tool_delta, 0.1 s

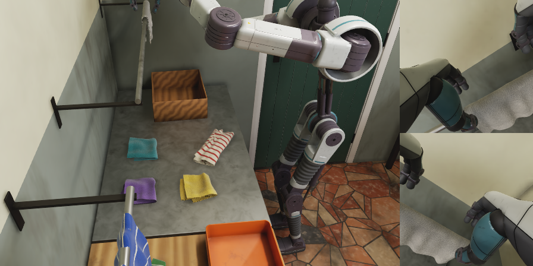R -262 478 1779, -24 97 -2, -97 -24 -9, 64, tips 21 16 153, 30 100 155, 5 100 154. L -251 484 1587, -23 97 -3, 97 23 11, 64, tips 21 -16 153, 30 -100 155, 6 -100 155. Base. Camera 1913, 0 60 80, 100 1 0

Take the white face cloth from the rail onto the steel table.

R499502511503500500501t500500500i500500500m500499500 L501498510497501500501t500500500i500500500m500501500 B500500500
